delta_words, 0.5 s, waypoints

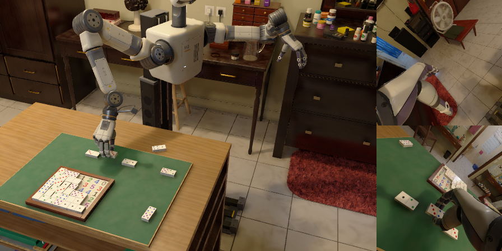R -316 933 1211, -1 100 -3, -27 -3 -96, 24, tips 15 27 124, 23 66 125, 6 66 126, -10 40 58, -22 41 53. L 507 704 1638, 0 100 0, -80 0 60, 96, tips 15 12 123, 21 -106 124, 4 -106 125, -13 -107 122, -28 -104 102. Base. Camera 1814, 1 55 84, 100 -2 0

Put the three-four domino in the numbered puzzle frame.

R left 29 up 15 near 107 ccw 50 close 15t501513497i499495499m499494498r499503497l500501498 L right 0 B500500500
